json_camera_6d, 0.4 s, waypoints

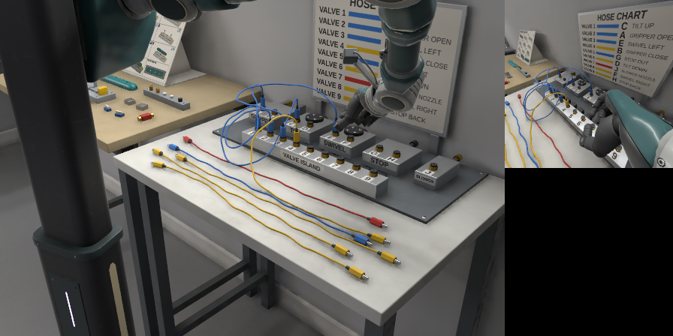R 186 -95 1113, -53 58 62, 37 -50 78, 5, tips 18 33 104, 18 62 106, 6 43 72, -10 40 65, -21 40 58. Base. Camera 600, -2 -89 -46
{"arm": {"position": [0.186, -0.095, 1.113], "rotation": [-0.762, -0.645, -0.051, 0.373, -0.502, 0.780], "gripper": 0.005, "thumb": [0.018, 0.033, 0.104], "index": [0.018, 0.062, 0.106], "middle": [0.006, 0.043, 0.072], "ring": [-0.010, 0.040, 0.065], "little": [-0.021, 0.040, 0.058]}, "base": [0.000, 0.000, 0.000]}

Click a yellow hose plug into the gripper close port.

{"arm": {"position": [0.208, -0.061, 1.053], "rotation": [-0.878, -0.385, 0.283, 0.450, -0.468, 0.760], "gripper": 0.010, "thumb": [0.018, 0.029, 0.106], "index": [0.017, 0.065, 0.107], "middle": [0.006, 0.043, 0.073], "ring": [-0.010, 0.040, 0.067], "little": [-0.021, 0.039, 0.060]}, "base": [0.000, 0.000, 0.000]}
